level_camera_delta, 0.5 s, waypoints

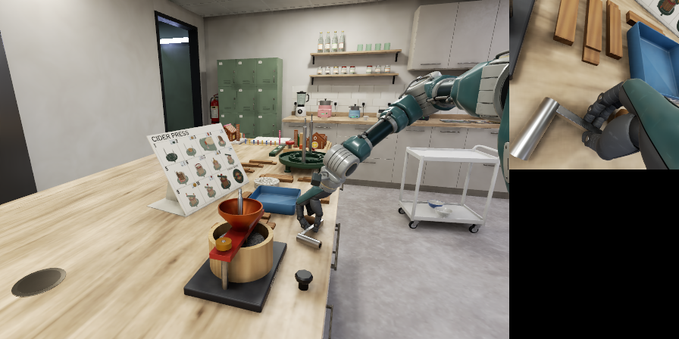R 167 397 760, 13 98 -13, -73 18 66, 8, tips 15 35 124, 23 57 125, 7 58 124, -10 43 56, -22 42 51. Base. Camera 415, 0 27 96, 100 1 0

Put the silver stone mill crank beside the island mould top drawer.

R501501499500500500520t500491499i500510500m500510500r500498506l500499504 B500500500
